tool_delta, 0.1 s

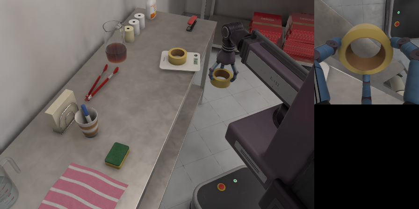R 322 831 993, 0 100 0, -19 0 -98, 96, tips 0 -58 147, 48 26 147, -48 27 146. Camera 1693, 0 73 69, 100 0 0

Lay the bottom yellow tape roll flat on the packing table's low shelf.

R500500528500500500485t500524498i472481494m527481495
